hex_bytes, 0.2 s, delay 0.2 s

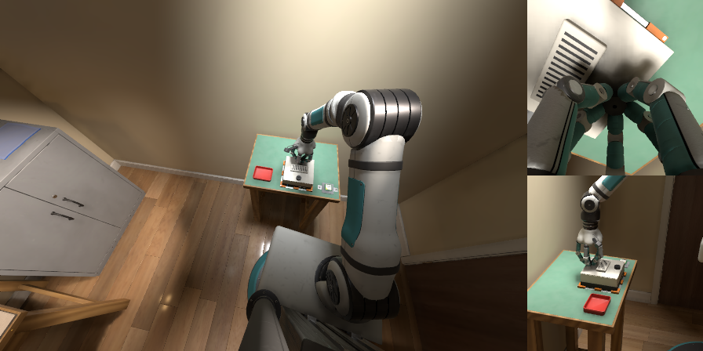R 196 750 548, 0 100 0, 50 0 87, 19, tips 0 -18 146, 17 -5 146, 10 14 146, -10 14 146, -17 -6 146. Camera 834, 0 86 51, 100 0 0

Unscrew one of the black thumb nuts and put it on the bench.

7FF8008007FE8042F4F8A8008008007F47F07FC8008008008008008007FA80F801
